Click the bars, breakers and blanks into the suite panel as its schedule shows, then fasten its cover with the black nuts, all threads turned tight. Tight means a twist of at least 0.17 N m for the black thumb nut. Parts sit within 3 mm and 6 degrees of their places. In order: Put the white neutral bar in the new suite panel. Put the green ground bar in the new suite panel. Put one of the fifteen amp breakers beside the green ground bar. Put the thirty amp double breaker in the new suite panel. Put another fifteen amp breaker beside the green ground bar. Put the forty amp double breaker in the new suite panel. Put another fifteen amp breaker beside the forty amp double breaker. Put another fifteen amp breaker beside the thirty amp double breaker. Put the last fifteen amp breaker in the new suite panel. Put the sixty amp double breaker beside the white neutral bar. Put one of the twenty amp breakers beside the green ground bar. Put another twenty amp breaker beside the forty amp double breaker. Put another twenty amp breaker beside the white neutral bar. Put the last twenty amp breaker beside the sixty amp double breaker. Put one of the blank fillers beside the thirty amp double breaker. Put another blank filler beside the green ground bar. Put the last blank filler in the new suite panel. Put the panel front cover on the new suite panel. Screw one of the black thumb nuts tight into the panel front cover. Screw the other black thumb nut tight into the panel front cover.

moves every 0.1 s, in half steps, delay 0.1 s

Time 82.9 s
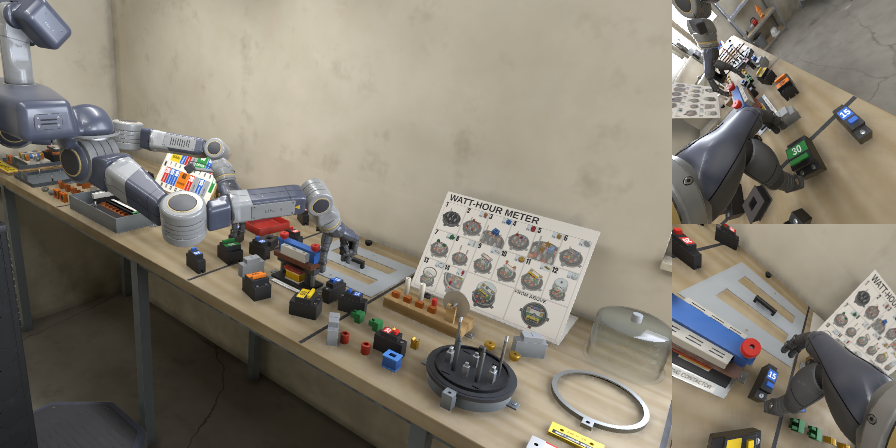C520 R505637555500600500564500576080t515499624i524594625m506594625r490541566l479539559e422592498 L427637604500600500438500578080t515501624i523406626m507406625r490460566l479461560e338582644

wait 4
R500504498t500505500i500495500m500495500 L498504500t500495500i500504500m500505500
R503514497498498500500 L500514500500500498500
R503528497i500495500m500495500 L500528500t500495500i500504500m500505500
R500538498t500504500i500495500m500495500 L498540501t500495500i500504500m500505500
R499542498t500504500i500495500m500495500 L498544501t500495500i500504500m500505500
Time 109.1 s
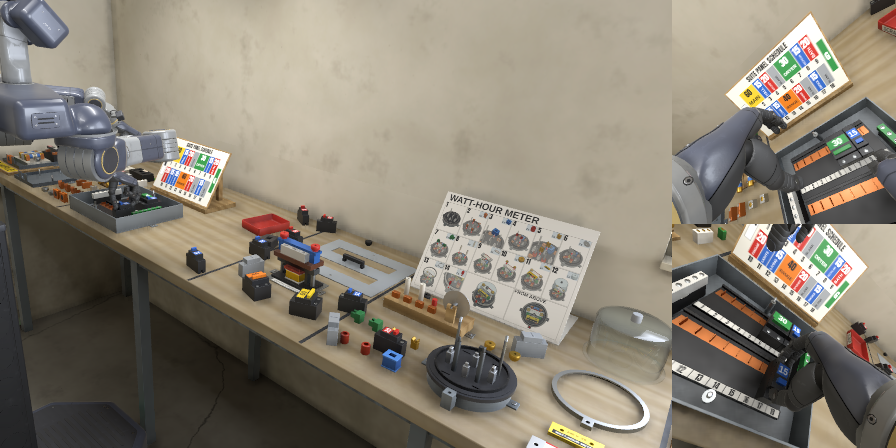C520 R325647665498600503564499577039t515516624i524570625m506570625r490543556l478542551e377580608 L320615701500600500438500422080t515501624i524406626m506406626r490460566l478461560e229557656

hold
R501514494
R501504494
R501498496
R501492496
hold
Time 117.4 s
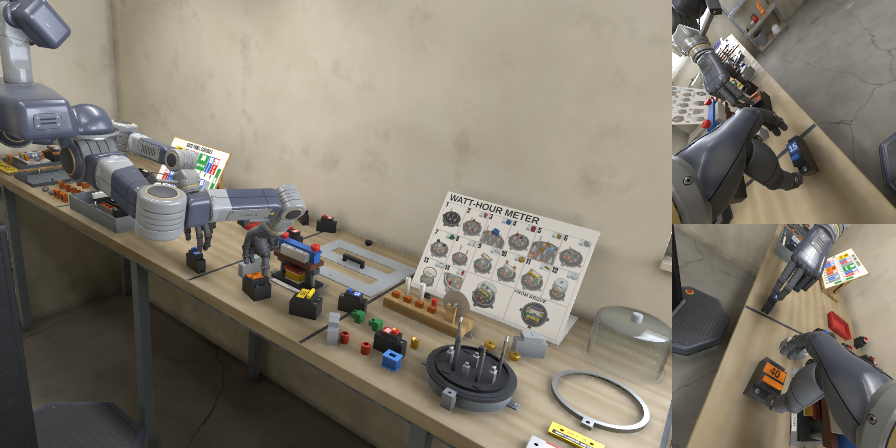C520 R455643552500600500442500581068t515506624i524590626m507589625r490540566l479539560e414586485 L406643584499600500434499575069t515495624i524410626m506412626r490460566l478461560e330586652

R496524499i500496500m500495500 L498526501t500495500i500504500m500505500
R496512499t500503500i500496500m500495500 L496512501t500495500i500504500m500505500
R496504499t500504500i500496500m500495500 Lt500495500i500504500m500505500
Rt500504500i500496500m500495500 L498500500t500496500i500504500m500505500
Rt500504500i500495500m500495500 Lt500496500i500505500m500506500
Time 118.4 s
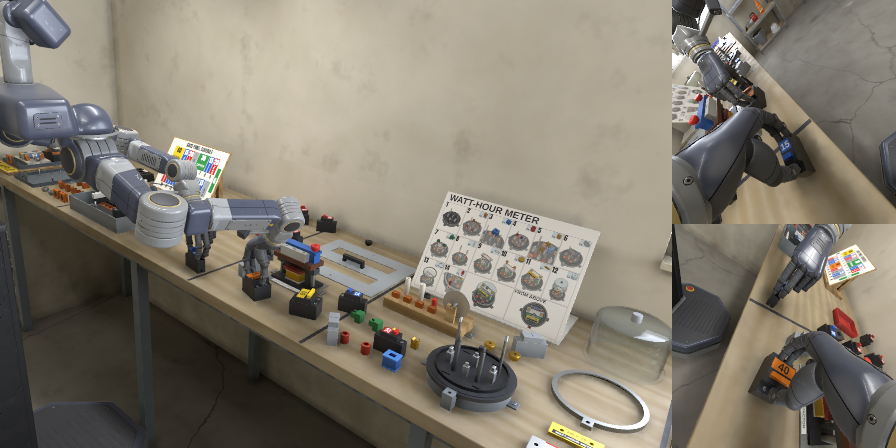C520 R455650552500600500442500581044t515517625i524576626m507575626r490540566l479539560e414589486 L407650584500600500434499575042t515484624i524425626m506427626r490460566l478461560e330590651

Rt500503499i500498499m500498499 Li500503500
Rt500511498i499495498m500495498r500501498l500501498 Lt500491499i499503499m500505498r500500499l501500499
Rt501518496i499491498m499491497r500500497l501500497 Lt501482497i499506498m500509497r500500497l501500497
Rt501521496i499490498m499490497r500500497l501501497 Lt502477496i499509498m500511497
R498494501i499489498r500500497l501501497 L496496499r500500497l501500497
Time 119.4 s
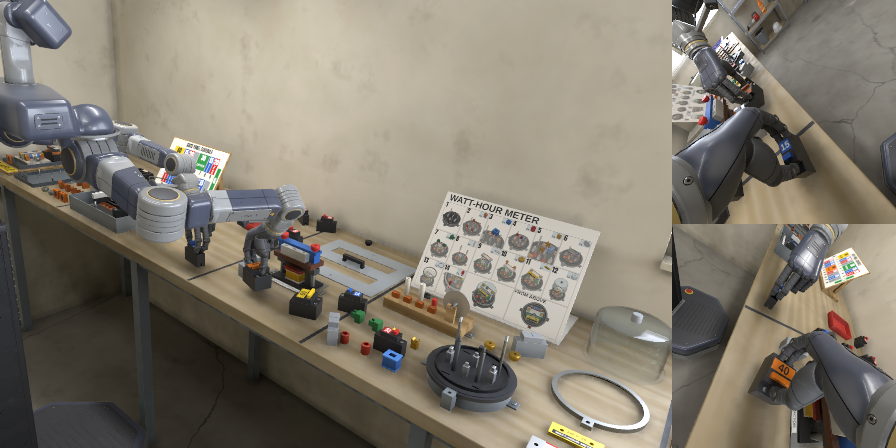C520 R454640554500600500443500582039t515519624i524573625m506573625r490540560l479540554e414584485 L406643585500600501432500574039t515482624i524428625m506429626r491460560l479460554e329585654

R410422593500538500500e491460487 L425426592498476500500
R397452606500544500500e495460497 L415428608498470500500r499499498l500499499e387452572
R394478609500548500500r499501499l500501499e507458506 L412430610500470502500e380458558
R399492604502546500500e522448526 L416436602500472502500e380464542
R407498598502542500500e534432546 L422442594500474502500r500498499l500499499e387470531
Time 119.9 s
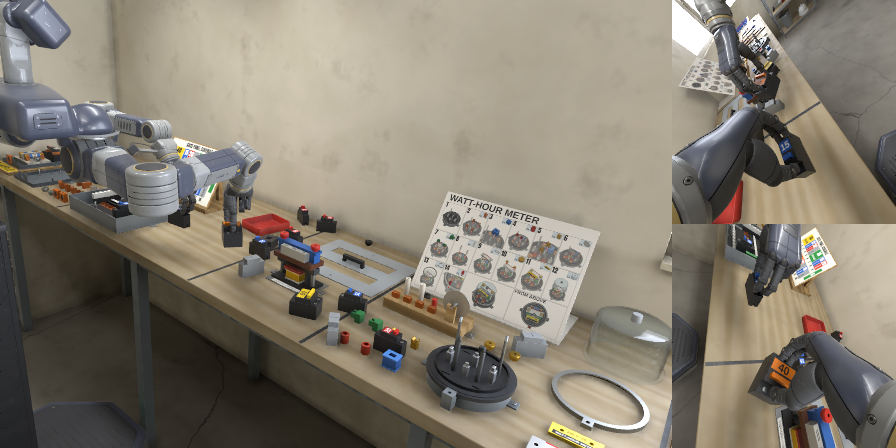C520 R431623578500600498475502597039t515519624i524573625m506573625r490541557l478541552e412571482 L387624609501600500417501557038t515482624i524428625m506429626r490459557l479459552e303573671

R415500590502538500500r500501499l500500499e542426569 L430454588501476502500e394478518
R419498583502534500500e550460581 L436468583502478500500e401490508
R422498579502534499500e558506595 L436478581500478500500e403496500
R421498585502536499500e568548623 L434486582500476502500e402502496
R415496590502540500500e564552661 L430494588500476502500e398508486
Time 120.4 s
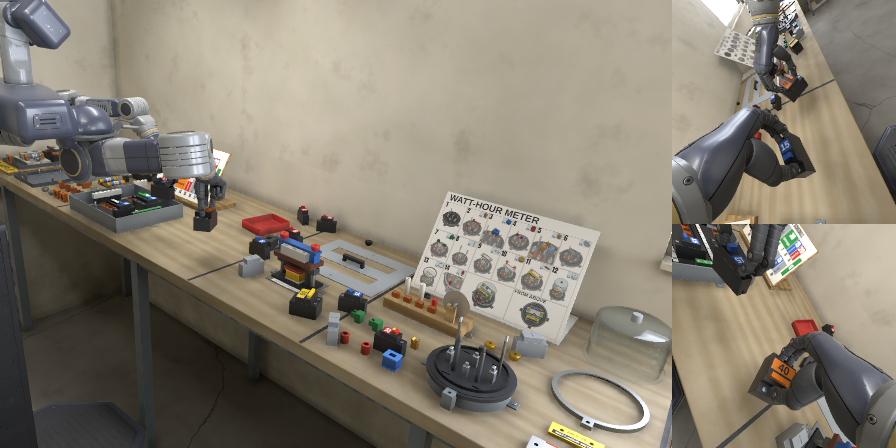C520 R408623602500600498510502599039t515519624i524573625m506573625r490542556l478542551e425560501 L368613633501600500407500536038t515482624i524428625m506429626r490458556l478458551e273568675

R412496595502542500500e541522694 L427498593500476500500e398512478
R407498598502542499500e509498715 L424498596500474500500e404514473
R405498600502542499500e476490717 L421498598500474500500e411516467
R403496599500544500500e443492708 L421498598500472500500e418514465
R401496599500544500500e414500693 L419498599502472500500e429510463
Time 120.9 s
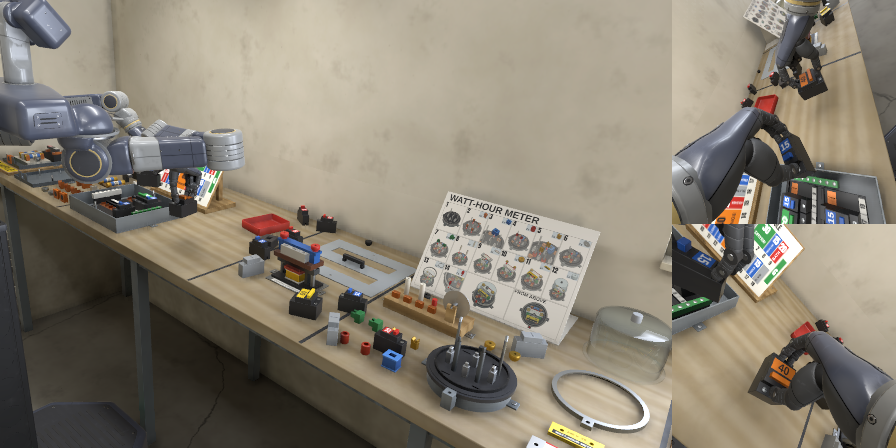C520 R384623628500600500546500589039t515519624i524573625m506573625r490542556l478542551e431565553 L348612659501600500401501513038t515482624i524428625m506429626r490458556l478458551e245572669

R398498600502544500500e391490668 L421498600502472500500e440512462
R399500598502544500500e375492644 L421498600500472502500e451512465
R412498587502538500500e382504608 L431498586500476502500e466508473
R429502567500528500500e400512576 L446496567502480500500e475504483
R457512541502518500500e433516545 L467496541502488500500e488502491
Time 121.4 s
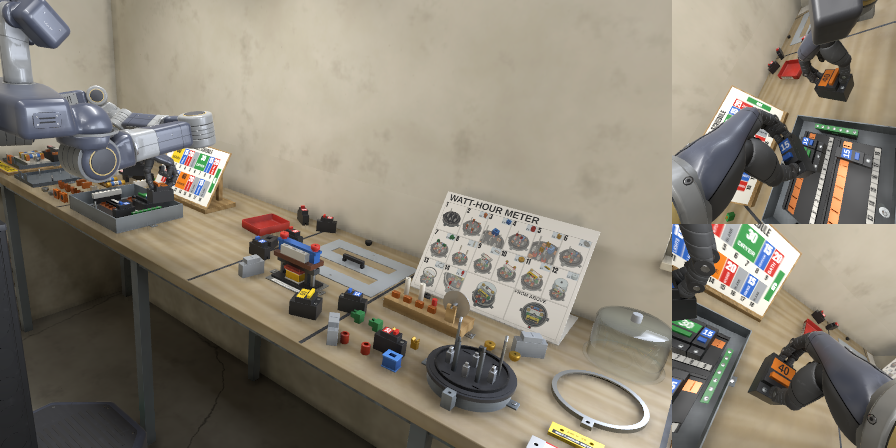C520 R358623655500600499578501563039t515519624i524573625m506573625r490542556l478542551e403564595 L327612687500600500401500487038t515482624i524428625m506429626r490458556l478458551e229575659

R479524519502510500500e463520524 L485496519502494500500
R494522507e483512510 L497498503
R500510500e495506503 L500498500
R500500498e498502501
R499498496
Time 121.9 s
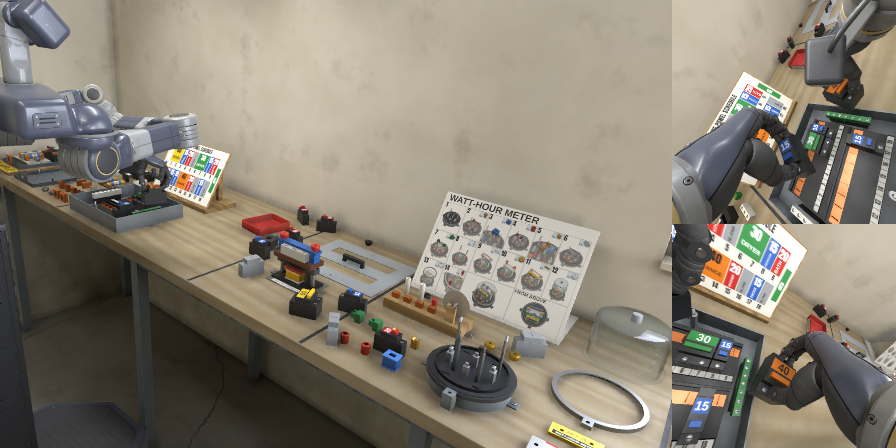C520 R352628662500600499583501556039t515519624i524573625m506573625r490542556l478542551e393568602 L322612693500600500402500481038t515482624i524428625m506429626r490458556l478458551e227576657

hold
hold
hold
hold
L501498494
R503498495 L504496493
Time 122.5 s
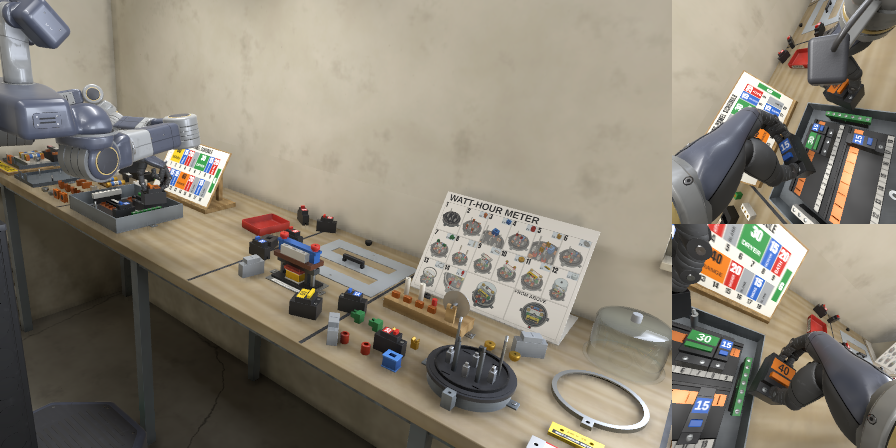C520 R351628662500600500583501556039t515519624i524573625m506573625r490542556l478542551e393568602 L322612693500600501402500481038t515482624i524428625m506429626r490458556l478458551e227575657

hold
hold
L501498496
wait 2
Rt500520495i498489498m500491498r500501500 B500502509
B501507524
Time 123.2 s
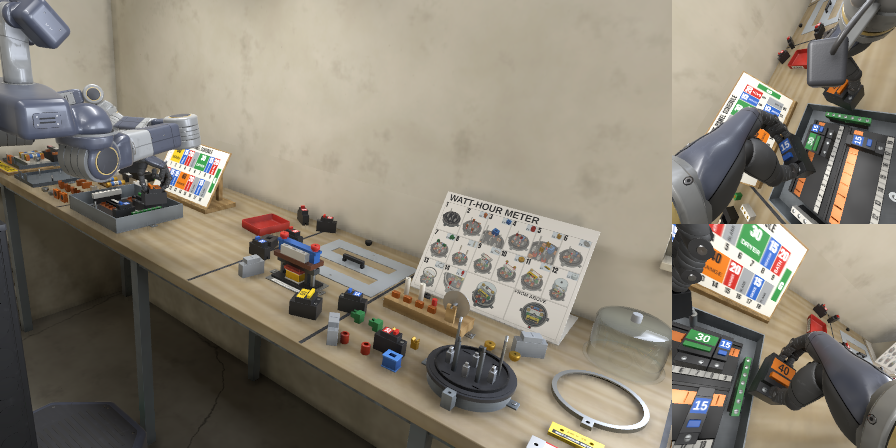C520 R352629662500600500583501556039t515519624i524573625m506573625r490542556l478542551e393568601 L322612693500600501402500481038t515482624i524428625m506429626r490458556l478458551e227575657

B502512541
B502515554
B502517562
B502518563
B502516558
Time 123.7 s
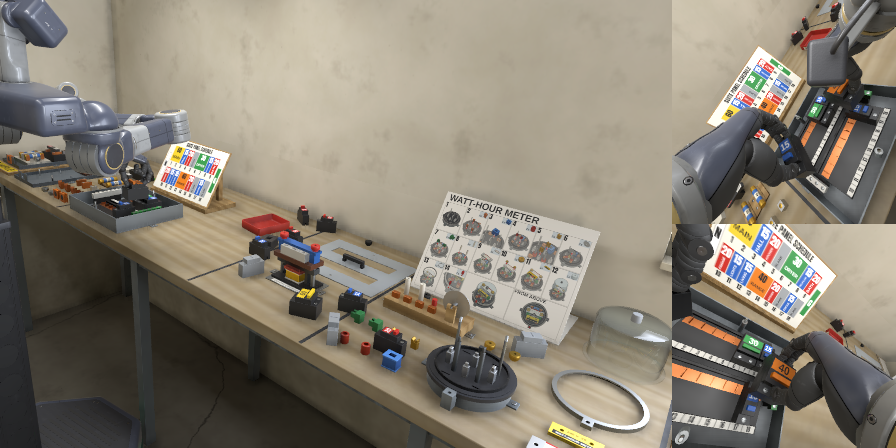C520 R329629672500600499573501568039t514519624i523573625m506573625r490543556l478542551e380568619 L295612698500600500406500465038t515482624i524428625m506429626r490458556l478458551e207575647

Rt503520496m500490497 B502513547
B501509532
R507496496 B500504514
hold
hold
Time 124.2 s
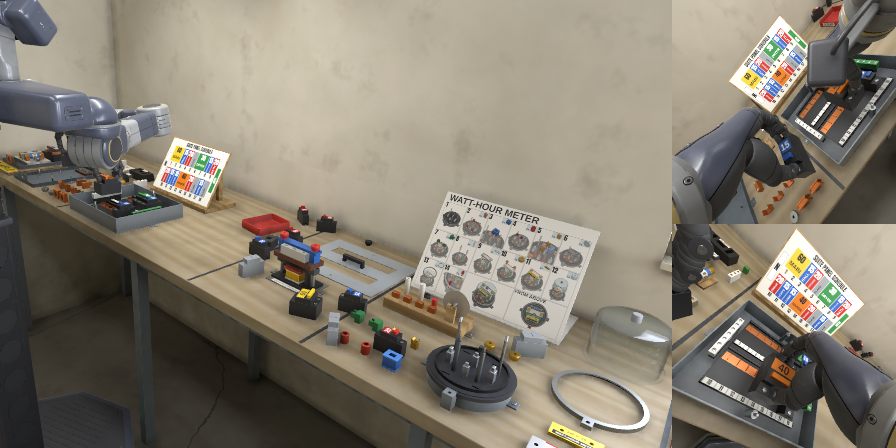C520 R306629679500600499562500579039t515519624i523573625m506573625r490543556l478542551e364568634 L268612699500600501413501451038t515482624i524428625m506429626r490458556l478458551e189575636

hold
hold
hold
hold
hold
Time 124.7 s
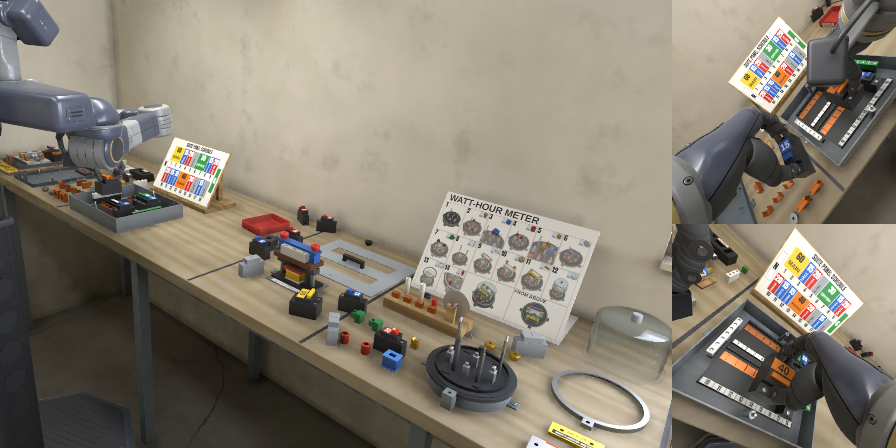C520 R306628678500600499562501579039t515519624i523573625m506573625r490543556l478542551e364568634 L268612699500600500412500452038t515482624i524428625m506429626r490458556l478458551e189575636

hold
hold
hold
hold
hold
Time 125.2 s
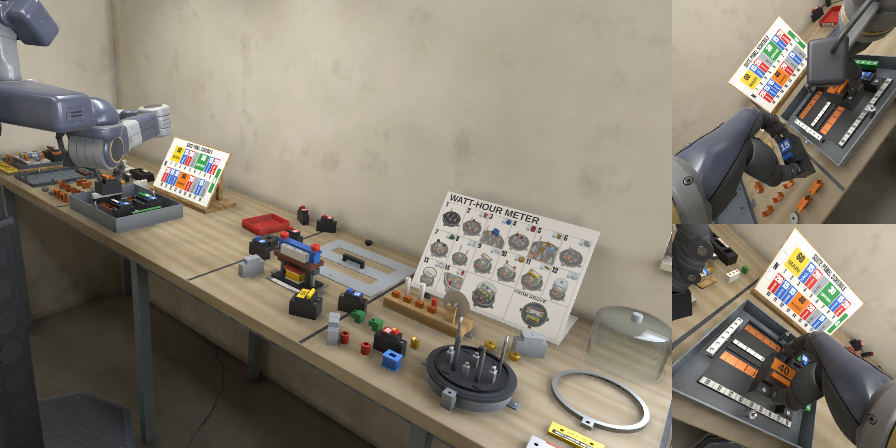C520 R307628678500600500562501578039t515519624i523573625m506573625r490543556l478542551e364568634 L269612699500600501412500452038t515482624i524428625m506429626r490458556l478458551e189575636

hold
R502498499
R502502499502500499500
R502508499
R503514497
R502522499502500500500
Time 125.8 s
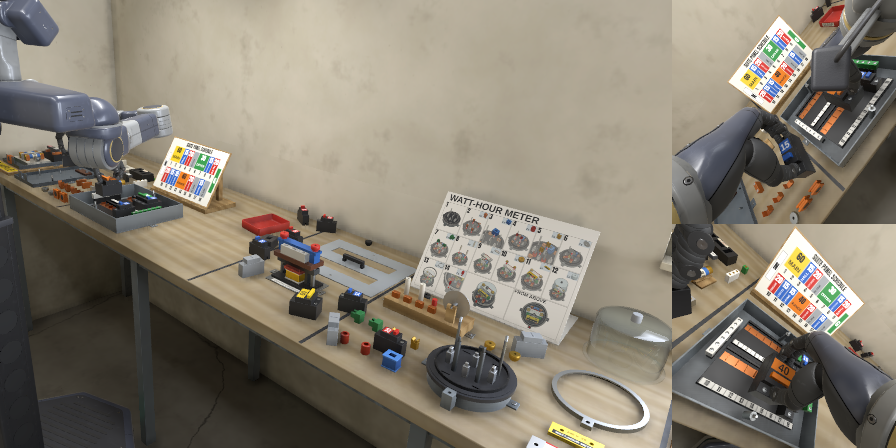C520 R307630679500600500562499578039t515519624i523573625m506573625r490543556l478542551e364568634 L269612699500600501412500452038t515482624i524428625m506429626r490458556l478458551e189575636

R500530498
R501536496
R501538496
R501538496e496514501
R500534498
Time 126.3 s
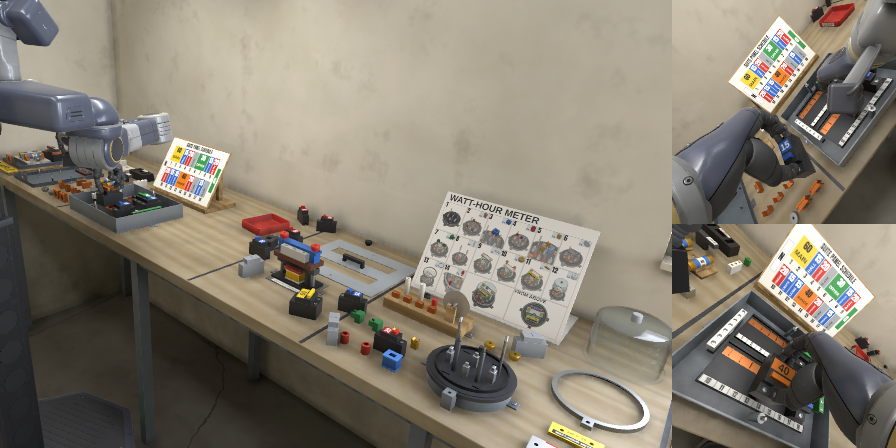C520 R307640679500600501562499579039t515519624i523573625m506573625r490543556l478542551e364574634 L269612699500600501412500452038t515482624i524428625m506429626r490458556l478458551e189575636

R500526498
R501520496
R501516496
R501518496
R501524496t500520496i500490498 Lt500479496m500511496
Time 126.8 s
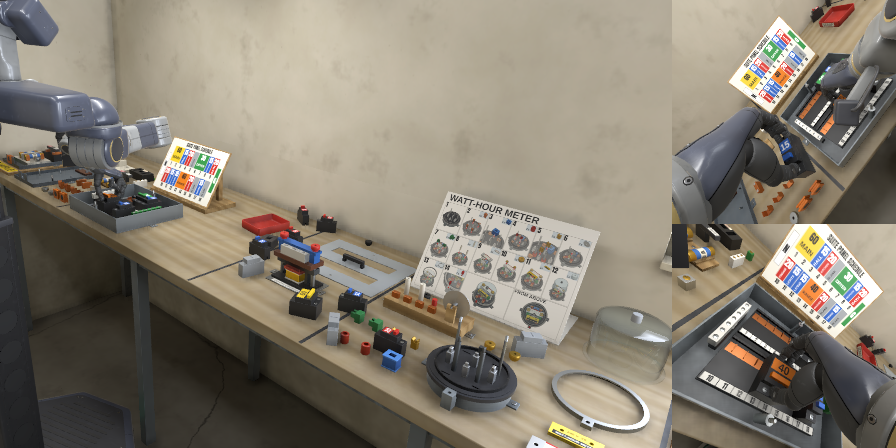C520 R307646679500600502562499578039t515519624i523573625m506573625r490543556l478542551e363577634 L269612699500600501412500452038t515482624i524428625m506429626r490458556l478458551e189575636

R501530494
Rt501520496i499490498
R503526495
R501522496
hold
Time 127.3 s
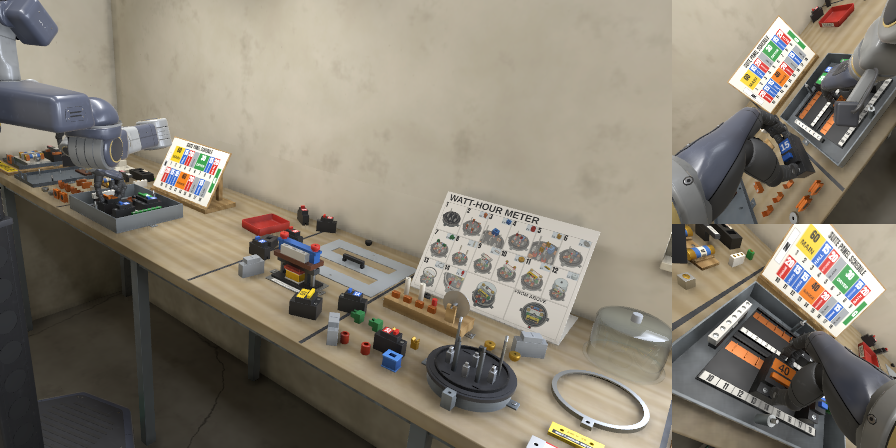C520 R307647679499600502562499578039t515519624i523572625m506572625r490543556l478542551e363578634 L269612699500600501412500452038t515483624i524429625m506429625r490458556l478458551e190575636

R501520494
R501512494
R501502494
R501496494
R499490496
hold
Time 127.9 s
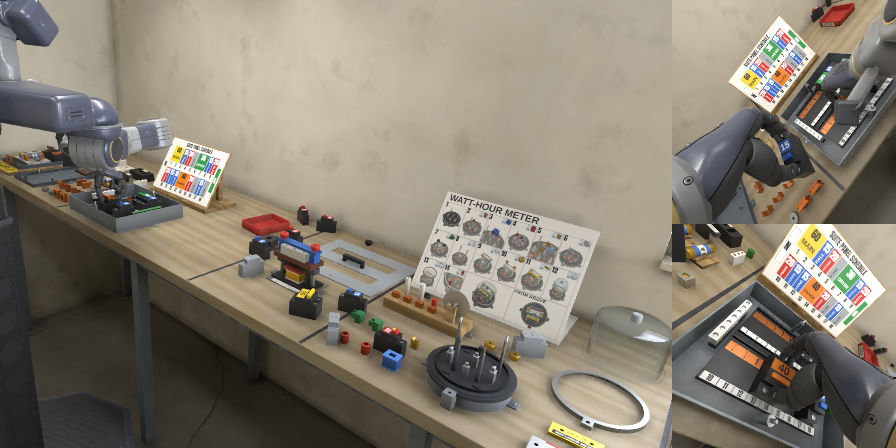C520 R307647679500600501562499578039t515519624i523572625m506573625r490543556l478542551e363578634 L268612699500600500412500452038t515483624i524429625m506429625r490458556l478458551e190575636

hold
R501492496
R501492496
Lt502479495i499509498
hold
R501496496
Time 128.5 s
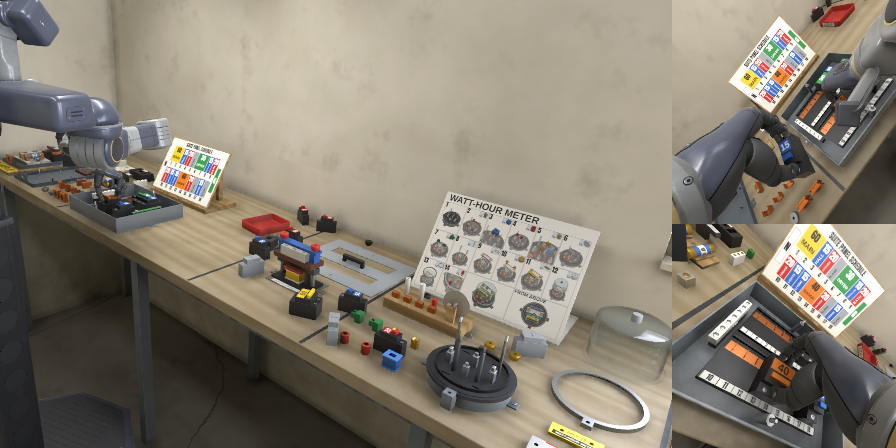C520 R307646679500600501562499578039t515519624i523573625m506573625r490543556l478542551e363578634 L268612699500600501412500452038t515482624i524429625m506429625r490458556l478458551e189575636

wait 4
R501496496
hold
hold
Rt501519496
Rt500509499i500495499m500495499
Rt500499500i500501500m500501500
R501494496t500498500i500502500m500502500
Rt500498500i500503500m500503500
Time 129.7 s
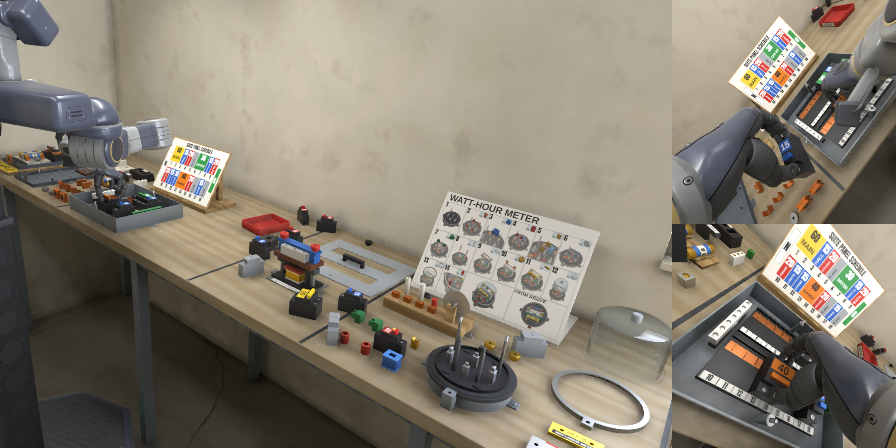C520 R307646679500600501562499578042t515518625i524574626m506574626r490543556l478542551e363578634 L269612699500600501412500452038t515482624i524429625m506429625r490458556l478458551e189575636

Rt500497500i500503500m500503500
Rt500492500i500508500m500508500r500498502l500499502
Rt500485500i500515500m500515500r500497504l500499503
Rt500485500i500516500m500516500r500498507l501497504
Rl501499505
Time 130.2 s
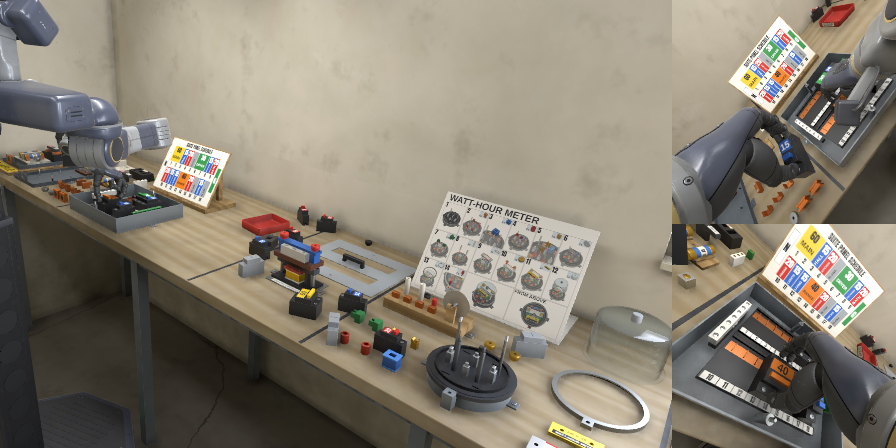C520 R307646679500600501562499578066t515506625i524587626m506587626r490541559l478541553e363578634 L268612699500600501412500452038t515482624i524429625m506429625r490458556l478458551e189575636

Rr500500504
Rr500500502l500500503
Rr500500502
Rr500500502l500500502
hold
R501484496
R501462496
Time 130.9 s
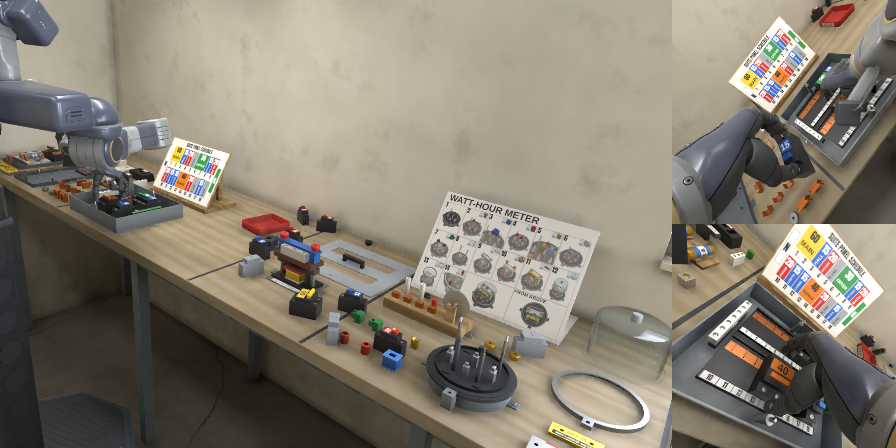C520 R307646679500600501562499578081t515499624i524594626m507594626r490540566l478539559e363578634 L269612699500600501412500452038t515482624i524429625m506429625r490458556l478458551e189575636

R514432493500502500500
R532406488500506500500e531448493 L503498495
R564398477500510500500e558440484 L522504487500492500500
R598406463500514500500e586446470 L550512474500482500500
R621432454500518500500e600442455 L580526461500474502500
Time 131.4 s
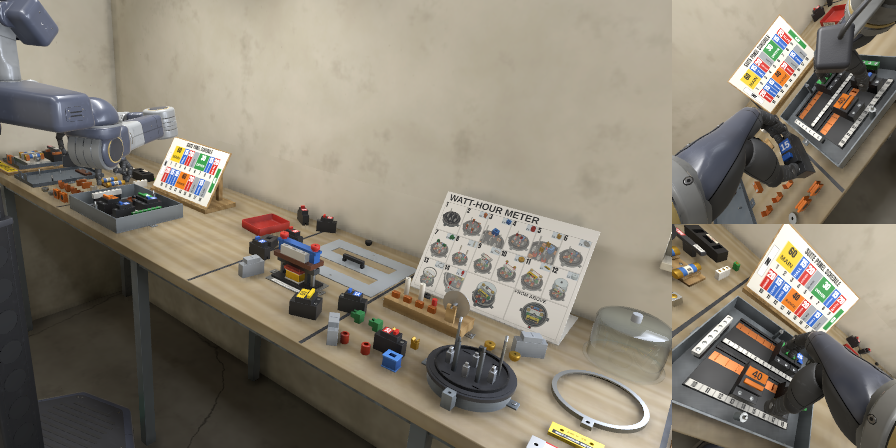C520 R314627676500600501565499576081t515499624i524594626m507594626r490540566l478540559e371567632 L270613698500600500414500450038t515482624i524429625m506429625r490458556l478458551e190575636

R630464453500520500500e599448445 L603540452500466502500
R632486451498522500500e599468436 L604546450500464500500t503479496e549506566
R633496447498522500500e599488428 L590544455500468498500e557532566
R631498447498522500500e595494417 L566536467500476498500e550522554
R630498444498520500500e588494407 L538524481500484498500
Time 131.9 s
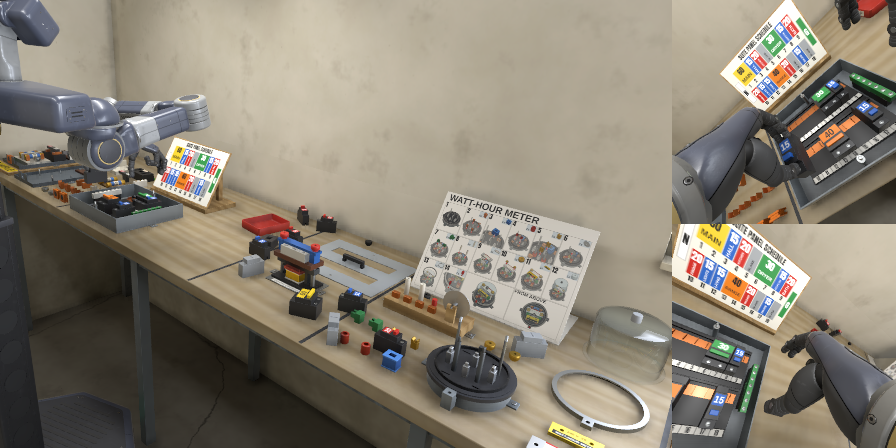C520 R348617664500600501578499563081t515499624i524594626m507594626r490540566l478540559e399557616 L295624687499600500431499428038t516483624i524429625m506429625r490458556l478458551e200573649

R629498440498520500500e580496397 L515512489
R627500437500522500500e574508387 L503504495500498500500
R628500436500522500500e565530380
R628500434500520498500e555542374 Lt500479495
R627500431500520498500
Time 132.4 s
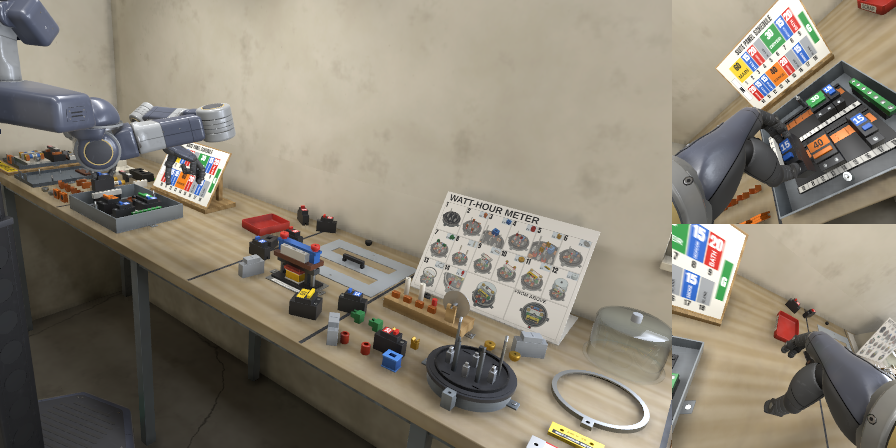C520 R384617648500600501589500546081t515499624i524594626m507594626r490540566l478540559e421559586 L300628684500600500437500423038t517483624i524429625m506429625r490458556l478458551e204575654

R624500428498522500500 L500498498
R623498424498522500500e507506368
R621498421500522500500e492498370
R620498417500522498500e481502380
R619498415500522498500e476520391
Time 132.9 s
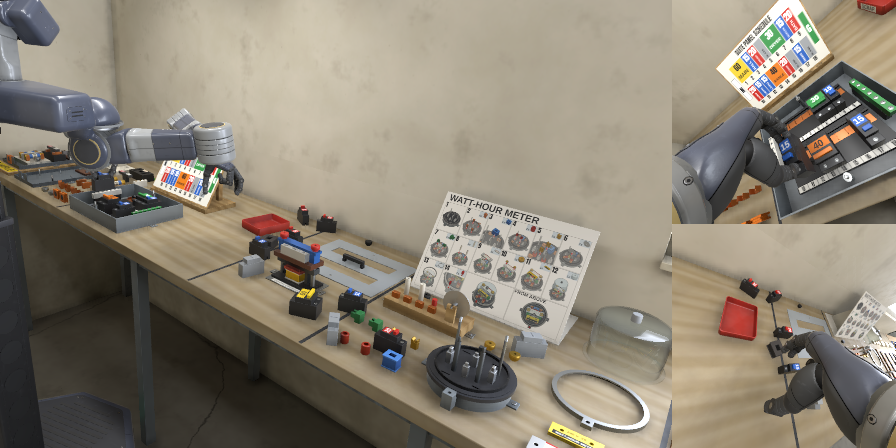C520 R418617628500600500596500528081t515499624i524594626m507594626r490540566l478540559e426563549 L300628684500600500436500423038t516483624i524429625m506429625r490458556l478458551e204575654

R617500412500522500500
R616500410500520500500
R615498405500520498500e463508427
R611498402500522498500e466506440
R610498400499522498500e471504453
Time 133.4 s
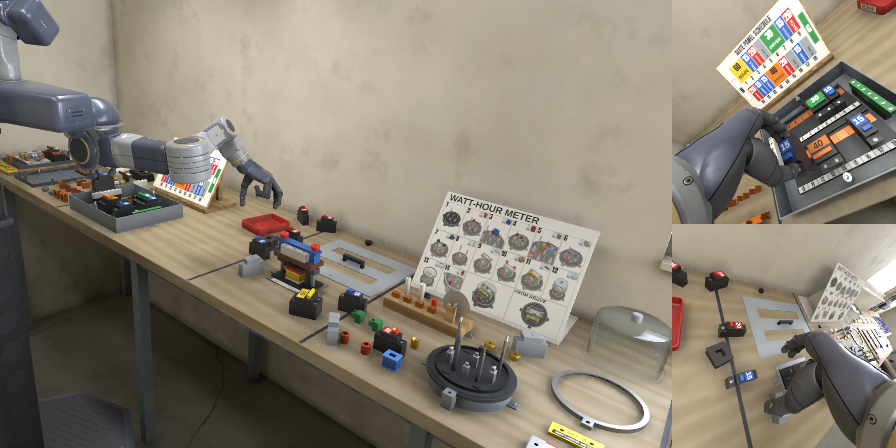C520 R451617604500600500600500508081t515499624i524594626m507594626r490540566l478540559e417568523 L300628684500600500436500423038t516483624i524429625m506429625r490458556l478458551e204575654

R611498398498520500500e476504465
R609498396500520500500e482506475
R610498394500522498500e489508485
R608500391500522498500e497508495
R606500391500522498500e505510505
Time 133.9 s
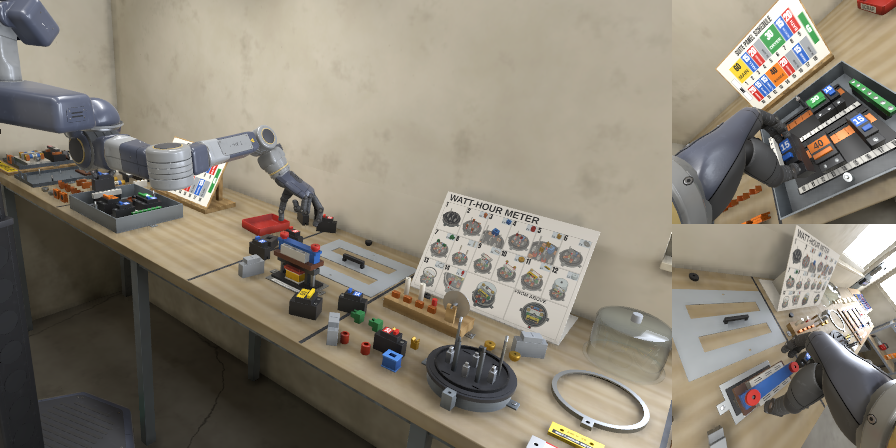C520 R482617576499600500599501488081t515499624i524594626m507594626r490540566l478540559e411570513 L300627684500600500436500423038t516483624i524429625m506429625r490458556l478458551e204575654

R604512392500520498500e513512516
R601538394500520498500e520524526
R590560405499518498500e524534535
R571574423499514498500
R548570448499510498500
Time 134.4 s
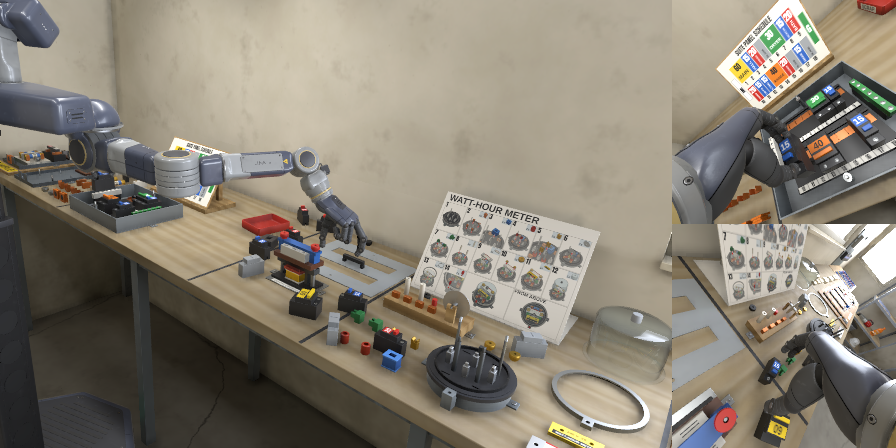C520 R510625547499600500595501469081t515499624i524594626m507594626r490540566l478540559e415575518 L300627684500600500436500423038t516483624i524429625m506429625r490458556l478458551e204575654

R525552473499506498500
R510528492
R502512499 Lt500479496
hold
hold
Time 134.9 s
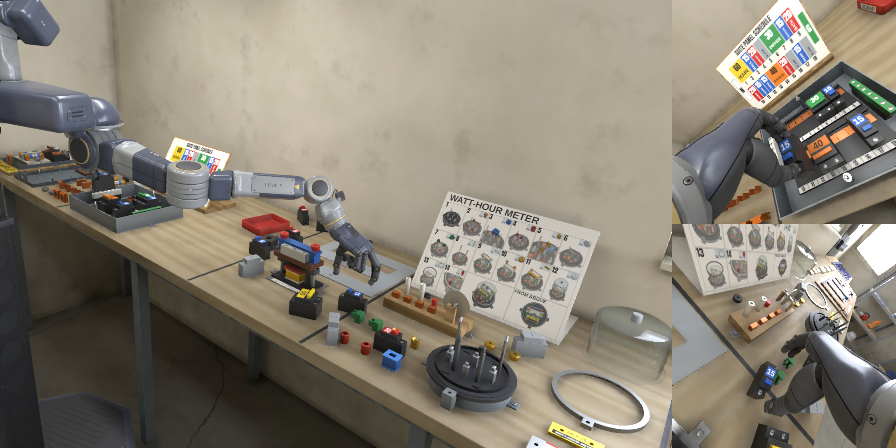C520 R518637539500600500594500465081t515499624i524594626m507594626r490540566l478540559e417582524 L300628684500600500436500423038t516483624i524429625m506429625r490458556l478458551e204575654

hold
R498498501
hold
R493498502 L494500500
R493496502
hold
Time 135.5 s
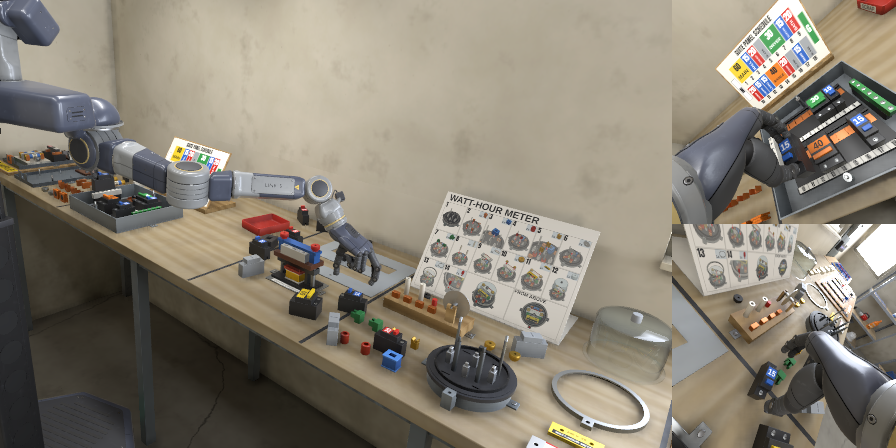C520 R518637540500600500594500465081t515499624i524594626m507594626r490540566l478540559e417582524 L300628685500600500436500423038t515483624i524429625m506429625r490458556l478458551e204575654

L496498499
R498498500
hold
R496498499
hold
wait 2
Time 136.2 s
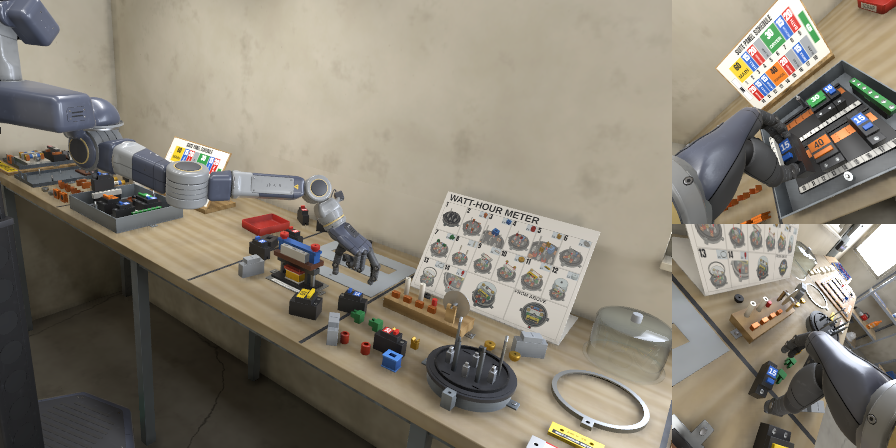C520 R517637540500600500594500465081t515499624i524594626m507594626r490540566l478540559e417582523 L299628685500600500436500423038t515483624i524429625m506429625r490458556l478458551e204575654

R501504494502502500500t500503500i500498500m500497500 L500502500
R504512491t500505500i500496500m500496500 L500508502
R504528493i500496500m500496500 L500514502500502498500
R501540496t500504500i500496500m500495500 L500518500
R499542498t500504500i500496500m500495500 L498524500
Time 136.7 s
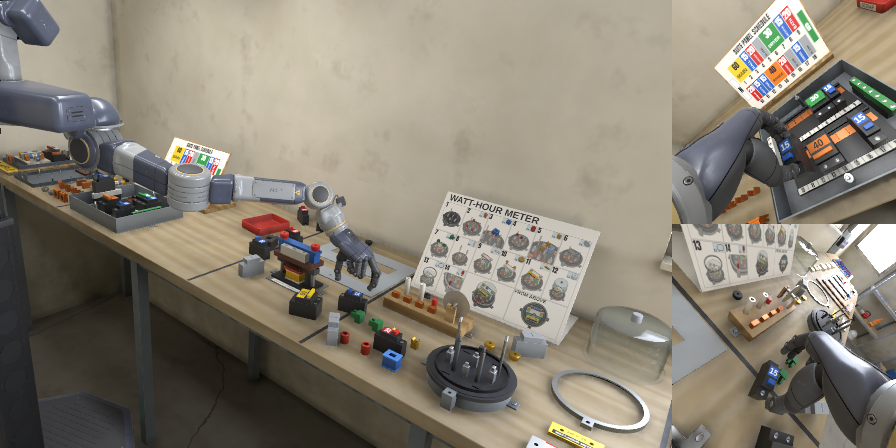C520 R518642539500600501593500464072t515503624i524591626m506590626r490540566l478540559e418584525 L300630685500600500436500423038t515483624i524429625m506429625r490458556l478458551e204576654

R499536498t500504500i500496500m500495500 L498526500
R498524500t500504500i500496500m500495500 L497528497
R496512499t500504500i500496500m500495500 L497530497
R496504499t500504500i500496500m500495500 L499530498
Rt500504500i500496500m500495500 L498526500e504512501
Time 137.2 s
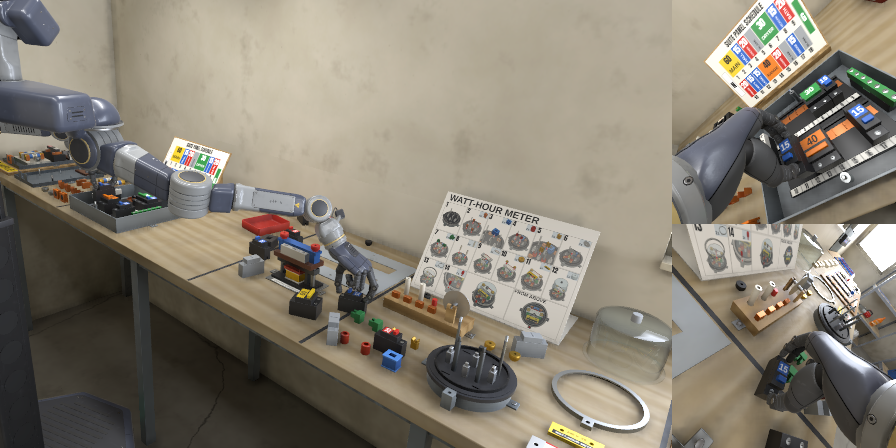C520 R518650538500600500593500464059t515509624i523584626m506583626r490540566l478540559e418588527 L300638685500600500436500423038t515483624i524429625m506429625r490458556l478458551e204582653

Rt500504500i500495500m500494500 L498522500e504508501
Rt500504500i500495500m500494500 L498516500e502508500
Rt500504500i500495500m500494500e504494501 L497512497
Rt500504500i500495500m500494500 L497508497
Rt500504500i500495500m500494500 L498504500
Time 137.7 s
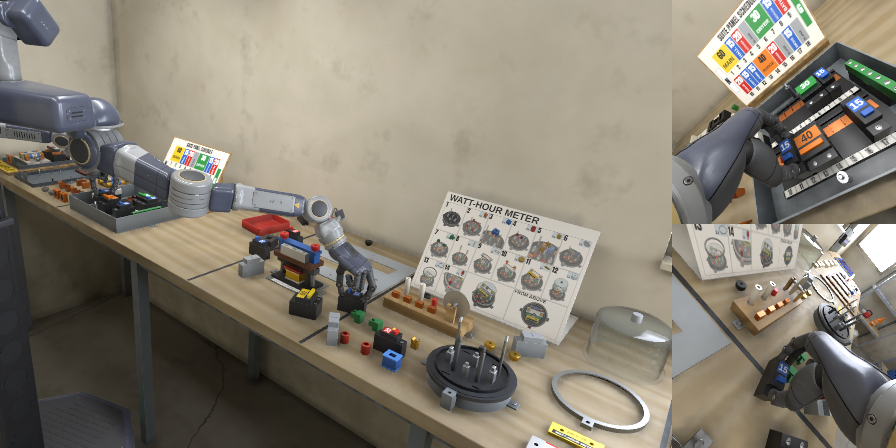C520 R518650538500600500593500464046t515515624i523577626m506575626r490540566l478540559e418588526 L300643685500600500436500423038t515483624i524429625m506429625r490458556l478458551e205585653

Rt500504500i500494500m500494500 L498502500
Rt500499500i500494500m500499499
Ri500494500m500500499
Rt500509499i500497499m500495498
Rt501518497i499495498m500491497r500500497l501500498
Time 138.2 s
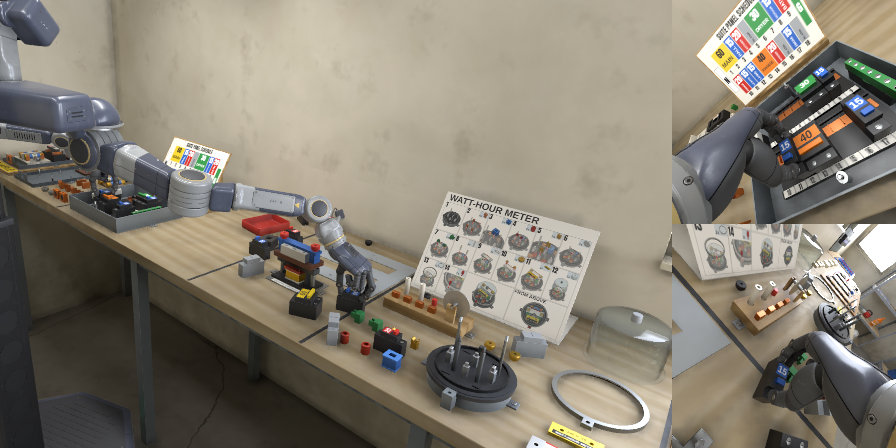C520 R518650538500600500593500464042t515514625i524570626m506572625r490540566l478540559e418588526 L300644685500600500436500423038t515483624i524429625m506429625r490458556l478458551e205585653

Rt502525495i499493498m499489497
Rt502523495i499491498r500500497l501501497
R499498498m499489497r500500497
R499498496i499490498r500500497l500500498
Rt501521496r500500497l500500498
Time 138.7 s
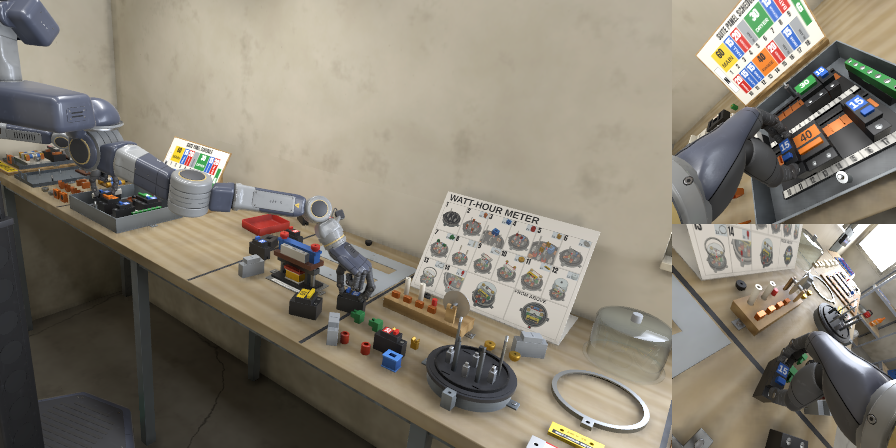C520 R518650538500600500593500464039t515517624i523571625m506571625r490540562l479540556e418588526 L300644685500600500436500423038t515483624i524429625m506429625r490458556l478458551e205585653

hold
Rr500501497l500501498
hold
R498494500 L498504500t502479496m499511496
R498486500r500501498l500501498 L498510500
R498476500 L499516498
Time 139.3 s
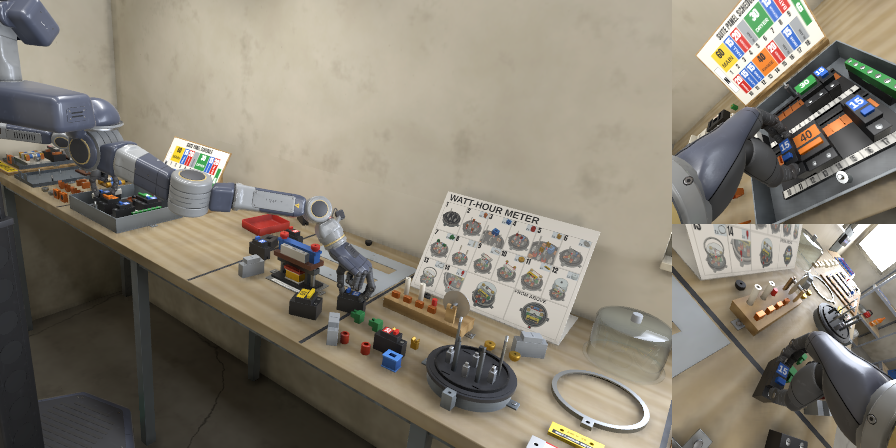C520 R518650538500600500593500464039t515517624i523571625m506571625r490541558l478541553e418588526 L300644685500600500436500423038t515483624i524429625m506429625r490458556l478458551e205585653

R497470497 L496518499
R496470499r499501499 L496522499
R498476501 L496530499
R500482502 L496530499
hold
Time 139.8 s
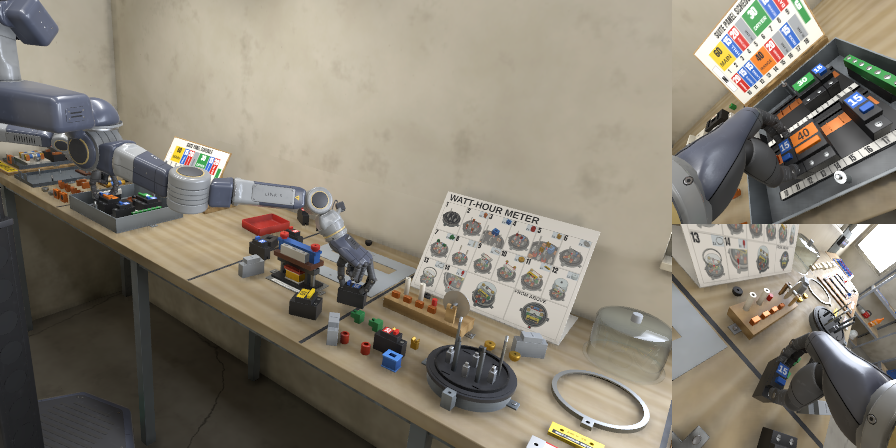C520 R518644538500600501593500464039t515517624i523571625m506571625r490542556l478542551e418585525 L300647685501600501436501423039t515484624i524430625m506430625r490458556l478458551e205588653

hold
hold
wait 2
R497496503
hold
R499496504
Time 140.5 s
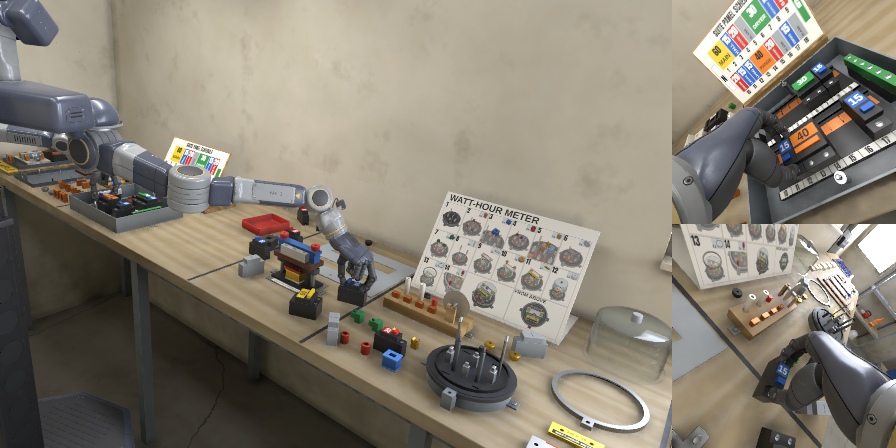C520 R518643538500600501593500464039t515517624i523571625m506571625r490542556l478542551e418585525 L300647685501600500436500423038t515484624i523430625m506430625r490458556l478458551e205588653

hold
hold
L496514499
L496504499
L497498497
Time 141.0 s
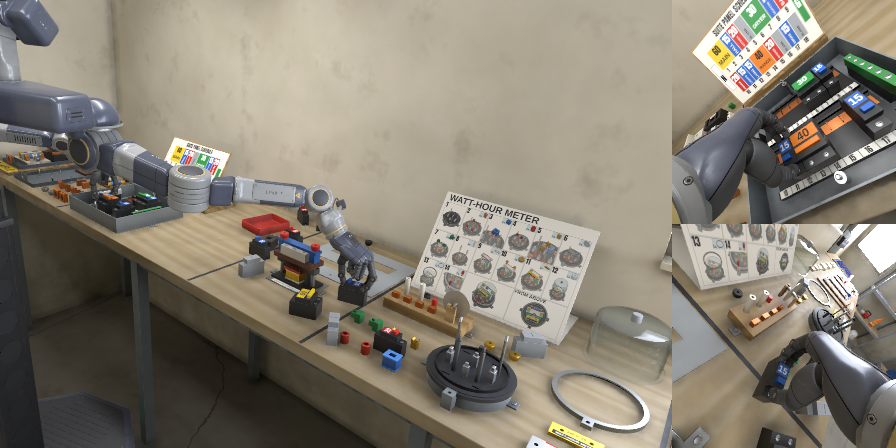C520 R519643538500600500593500464039t515517624i523571625m506571625r490542556l478542551e418585525 L300647685500600500436500423038t515483624i524430625m506430625r490458556l478458551e205588653

R496496499 L497492497e501490502
hold
hold
hold
L498494500
hold
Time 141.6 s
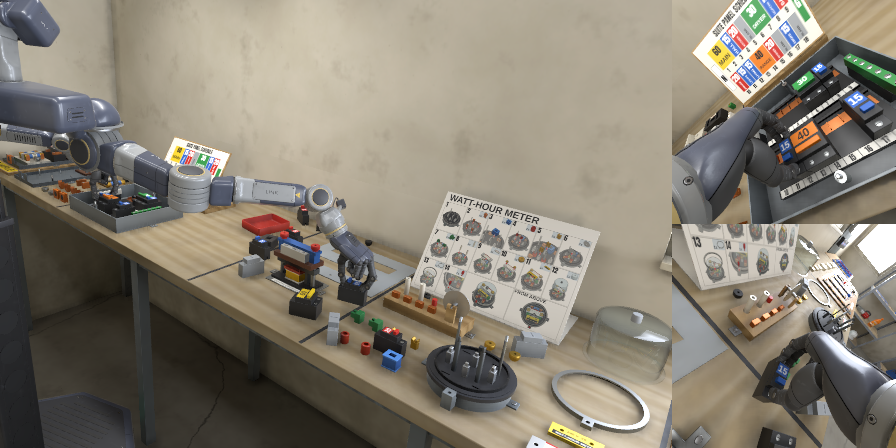C520 R519642538500600500593500464039t515517624i523571625m506571625r490542556l478542551e418585525 L300646685500600500436500423039t515483624i524429625m506429625r490458556l478458551e205586653

hold
L499498498
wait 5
Rt500521496m500488496
hold
R498492500 Lt501485498i499507499m500508498
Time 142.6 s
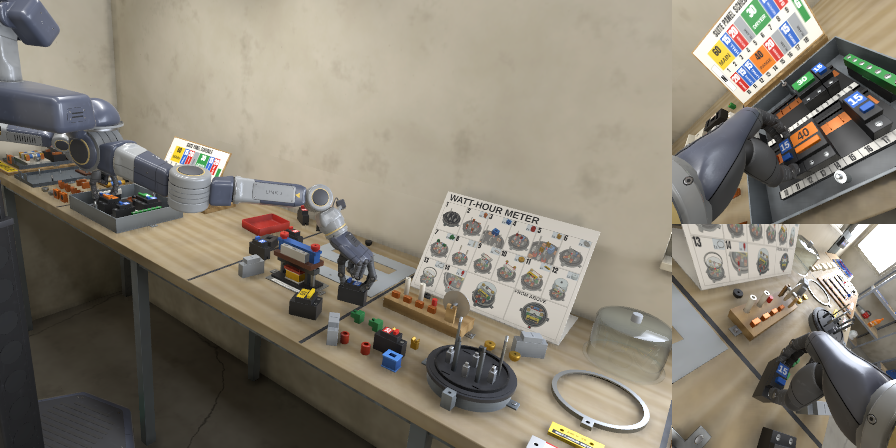C520 R518643538500600500593500464039t515517624i523571625m506571625r490542556l478542551e418585525 L300647685500600500436500423039t515483624i524429625m506429625r490458556l478458551e205587653

R498472500 Lt500496500i500502500m500502500
R496446499 L498496500t500501500i500499500m500499500
R494416499 Lt500502500i500498500m500498500
R490396508500498500500 L496492499t500503500i500496500m500497500
R473390532500494500500e493444486 L496474499t500503500i500494500m500495500e498496500
